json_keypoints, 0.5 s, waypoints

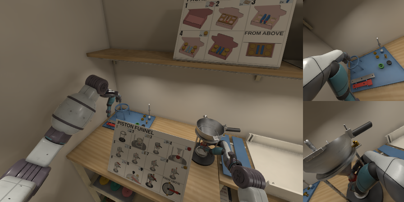R 644 -264 93, 55 69 -47, 78 -63 0, 28, tips 22 32 153, 30 82 155, 5 80 155. L 780 331 227, 0 7 -100, -100 3 1, 119, tips 22 30 142, 30 -146 143, 5 -146 144. Base. Camera 139 9 696, 85 9 -52, 10 -99 0
{"right": {"points": [577.5, -346.0, 149.4, 625.2, -248.5, 93.0, 662.6, -278.7, 92.8], "thumb": [21.9, 32.3, 153.3], "index": [30.3, 81.6, 155.1], "middle": [5.4, 79.9, 154.6]}, "left": {"points": [780.2, 323.2, 347.2, 710.2, 333.2, 227.9, 849.2, 329.0, 227.0], "thumb": [21.6, 30.4, 141.8], "index": [29.8, -146.1, 143.0], "middle": [5.3, -146.1, 144.4]}, "base": [0.0, 0.0, 0.000]}

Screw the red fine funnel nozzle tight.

{"right": {"points": [635.9, -371.9, 148.8, 631.1, -265.0, 92.0, 663.4, -268.5, 91.9], "thumb": [22.4, 46.2, 150.3], "index": [29.5, 70.3, 152.1], "middle": [5.5, 77.0, 153.6]}, "left": {"points": [780.2, 323.2, 347.2, 710.2, 333.1, 227.9, 849.1, 329.0, 227.0], "thumb": [21.0, 30.1, 141.5], "index": [29.8, -145.9, 143.1], "middle": [5.3, -146.0, 144.4]}, "base": [0.0, 0.1, 0.000]}
